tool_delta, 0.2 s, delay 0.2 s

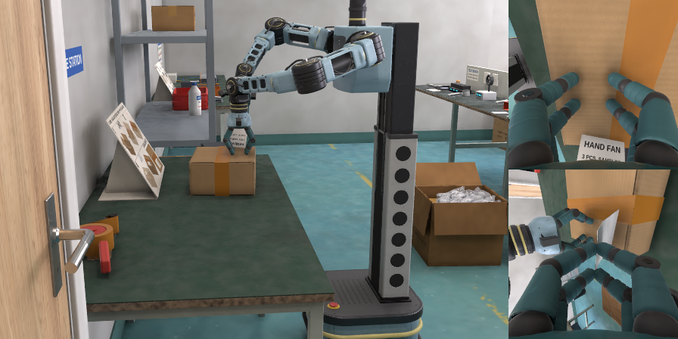R -53 355 2198, -5 62 -79, -1 79 62, 0, tips 19 -2 130, 19 11 130, -19 7 130, -19 -4 131. L -54 449 2040, 0 100 0, -100 0 0, 32, tips 19 24 131, 19 -24 131, -19 -24 131, -19 24 131. Base. Camera 1328, 0 25 97, 100 1 0

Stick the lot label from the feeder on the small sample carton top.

R501491493500500500500t500504498i500494498m500492496r500508496 L511497505500500500502t500500500i500498501m500498501r500499500 B500500500
